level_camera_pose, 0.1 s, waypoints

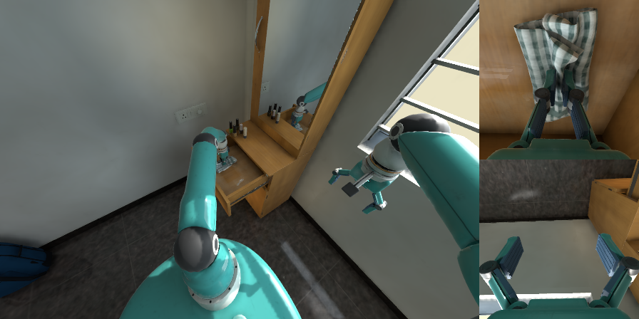R 313 423 214, 0 100 0, -55 0 83, 96. L -109 829 658, -1 100 1, -56 -1 83, 7. Camera 1460, 0 77 64, 100 0 0
R578606303500600500445500583096 L473707415499600501444499583007

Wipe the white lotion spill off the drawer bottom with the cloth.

L470708408500600500444499583004
